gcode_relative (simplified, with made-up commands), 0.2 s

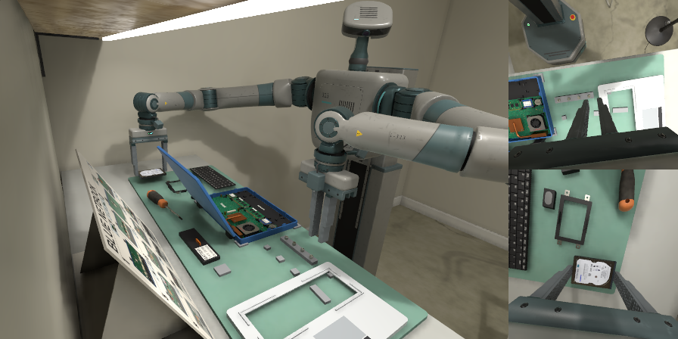R 682 -400 52, 1 0 -100, 100 4 1, 99. L 482 302 96, 0 0 -100, 0 100 0, 20. Base. Camera 954 700 462, -54 -77 -34, -83 55 6

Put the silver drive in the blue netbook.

T1 G91 G1 X-22.2 Y36.1 Z16.8 A-0.2 B0.1 C17.3 S89.3
T2 G91 G1 X-0.4 Y-49.2 Z-15.2
